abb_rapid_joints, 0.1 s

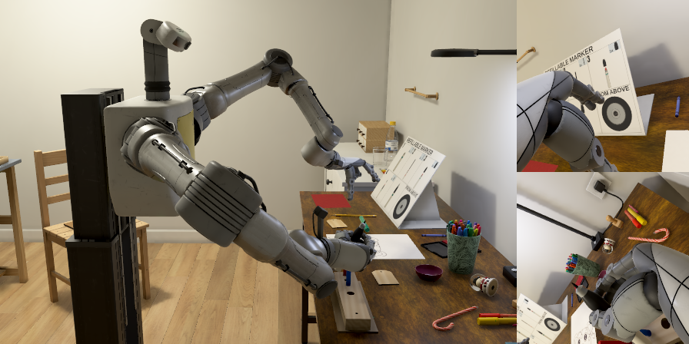R joints 57 77 -95 115 -77 -25 -99, 550 -149 186, 21 98 -3, 89 -20 -40, 14, tips 16 34 133, 25 64 135, 8 65 135, -11 62 130. L joints 104 69 -127 114 -152 67 -45, 652 394 162, 41 11 -91, -73 -56 -39, 104, tips 9 10 133, 26 -113 135, 7 -113 135, -11 -44 71. Torso joints 674. Base. Camera 367 -1307 622, -4 97 -23, 100 4 -1
T_ROB_R: MoveAbsJ [57.4,77.1,-95.4,115.3,-77.3,-25.4,-99.2], vmax, fine, tool0;
T_ROB_R: g_MoveTo 13.6;
T_ROB_R: Set_thumb [16.0,34.4,133.1];
T_ROB_R: Set_index [25.2,63.7,134.8];
T_ROB_R: Set_middle [7.5,64.8,135.0];
T_ROB_R: Set_ring [-11.1,62.4,130.3];
T_ROB_L: MoveAbsJ [104.1,68.6,-126.7,114.2,-152.2,66.7,-44.6], vmax, fine, tool0;
T_ROB_L: g_MoveTo 103.7;
T_ROB_L: Set_thumb [8.7,10.4,132.8];
T_ROB_L: Set_index [25.9,-112.5,134.8];
T_ROB_L: Set_middle [6.9,-112.8,135.4];
T_ROB_L: Set_ring [-10.6,-43.7,71.2];
Set_torso [674.3];
Set_base [0.0,0.0,0.0];

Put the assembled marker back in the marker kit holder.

T_ROB_R: MoveAbsJ [58.0,74.9,-99.5,117.3,-66.3,-34.7,-120.5], vmax, fine, tool0;
T_ROB_R: g_MoveTo 0.3;
T_ROB_R: Set_thumb [9.0,68.3,118.1];
T_ROB_R: Set_index [22.4,46.8,127.8];
T_ROB_R: Set_middle [6.5,53.8,130.1];
T_ROB_R: Set_ring [-11.0,57.8,128.2];
T_ROB_L: Set_thumb [8.3,10.4,133.3];
T_ROB_L: Set_index [26.1,-112.3,134.8];
T_ROB_L: Set_middle [6.8,-112.3,135.2];
T_ROB_L: Set_ring [-10.6,-43.7,71.3];
